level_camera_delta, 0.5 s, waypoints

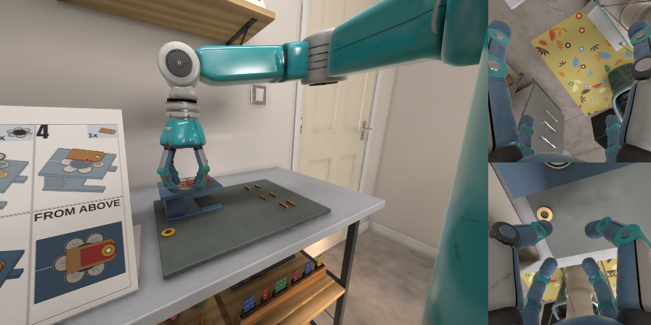R -118 119 333, -2 100 -2, 87 1 -50, 46, tips 0 -31 123, 29 0 123, 0 28 123, -28 0 123. L -379 -66 -111, 1 100 0, 70 -1 71, 126, tips 0 73 123, 73 0 123, 0 -73 123, -73 0 123. Base. Head -46 13. Camera 1060, 0 22 97, 100 0 0

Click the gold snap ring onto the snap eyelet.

R487523481501493499495t500502500i496500499m500496499r504500499 L500500500 B500500500
